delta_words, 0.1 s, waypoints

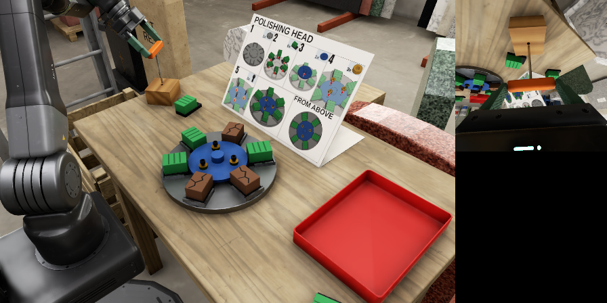R -266 440 1074, 61 78 -12, 21 0 98, 95. Base. Camera 631, -4 64 77, 100 6 0

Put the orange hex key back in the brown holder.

R down 5 tipleft 2 close 10 B500500500
